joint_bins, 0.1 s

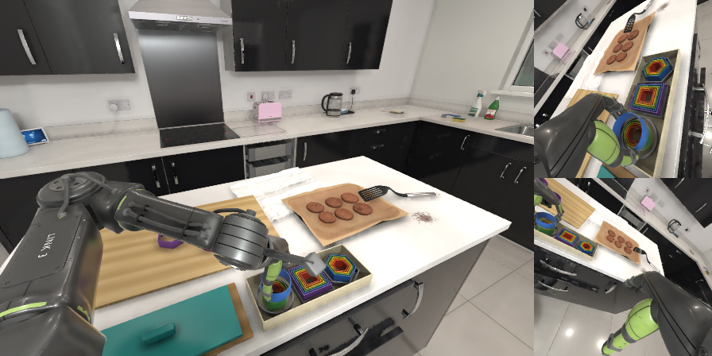R joints 84 55 -42 106 -88 96 -170, 449 -230 1198, 0 0 -100, 76 65 0, 96, tips 15 -12 123, 21 106 124, 4 106 125, -13 107 122, -28 104 102. L joints 100 61 -96 140 57 -88 91, 393 206 1021, 0 0 -100, -98 -18 0, 62, tips 15 -8 125, 24 -86 126, 6 -85 125, -10 -42 56, -22 -42 51. Torso joints 440. Base. Camera 101 47 1439, 76 46 -46, 52 -86 0

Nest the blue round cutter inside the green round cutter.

128 128 128 128 128 128 128 255 128 128 128 128 128 128 128 128 128 128 128 128 128 128 128 127 128 127 128 126 129 128 126 128 128 128 128 128 128 128 128 128 128 128 128 128 128 128 128 128 128 128
